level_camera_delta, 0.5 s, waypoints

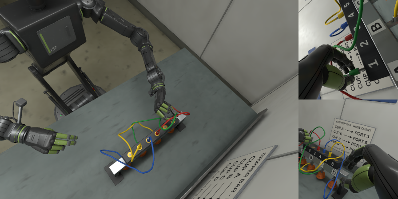R -213 682 183, 70 71 11, 68 -62 -39, 26, tips 15 26 125, 24 67 125, 7 67 125, -10 40 66, -21 39 59. L 201 712 305, 78 8 -62, 61 15 78, 7, tips 13 -34 125, 24 -56 126, 6 -56 125, -10 -43 56, -22 -41 51. Base. Camera 919, 11 87 48, 99 -12 0

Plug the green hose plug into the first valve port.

R501500499500500500499t500500500m500501500r500500500l500500500 L500510500501500501493t504477492i497512495m500509496r500500500l500500500 B500500500
